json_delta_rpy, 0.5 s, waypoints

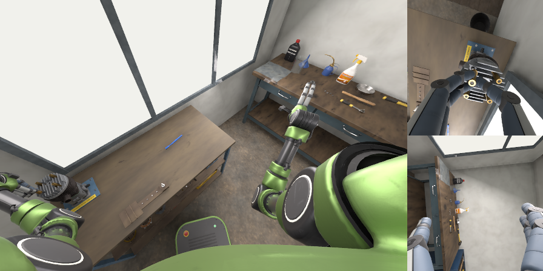R 547 -612 536, 77 -64 0, 0 0 100, 126, tips 0 -87 139, 12 86 140, -12 85 140. L 461 757 306, 0 0 -100, 76 65 0, 1, tips 0 8 146, 12 -9 147, -12 -10 147. Base. Camera 104 -14 1029, 56 -12 -82, -22 -98 0

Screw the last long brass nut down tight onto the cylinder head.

{"right": {"position": {"x": 0.1, "y": -0.1, "z": -0.1}, "rotation": {"roll": 0.1, "pitch": 0.0, "yaw": 0.0}, "thumb": {"thumb_x": 0.0, "thumb_y": 0.1, "thumb_z": 0.0}, "index": {"index_x": 0.0, "index_y": 1.0, "index_z": -0.8}, "middle": {"middle_x": 0.0, "middle_y": 0.2, "middle_z": -0.6}}, "left": {"position": {"x": -0.4, "y": -2.4, "z": -3.9}, "rotation": {"roll": -1.1, "pitch": 1.9, "yaw": 0.1}, "grip": 0.00, "thumb": {"thumb_x": 0.0, "thumb_y": -7.8, "thumb_z": -3.1}, "index": {"index_x": 0.0, "index_y": 6.3, "index_z": -2.4}, "middle": {"middle_x": 0.0, "middle_y": 5.9, "middle_z": -2.1}}, "base": {"forward": 0.0, "left": -0.1, "turn_left": 0.0}}
